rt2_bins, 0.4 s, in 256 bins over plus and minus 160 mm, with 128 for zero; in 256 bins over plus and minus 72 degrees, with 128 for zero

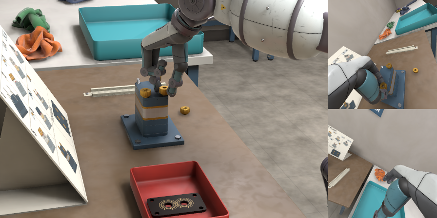R 545 -429 445, 0 0 -100, 100 0 0, 119, tips 21 -14 152, 30 130 154, 6 130 155. L 682 199 133, 0 1 -100, -70 71 0, 8, tips 21 -37 153, 24 -76 154, 9 -54 88. Camera 837 1342 585, -12 -91 -40, -99 13 1

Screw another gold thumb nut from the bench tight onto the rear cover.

0 128 128 128 128 128 128 0 128 128 128 128 128 128 128 128 128 128 126 128 128 129 68 255 128 128 128 128 129 128 128 128 125
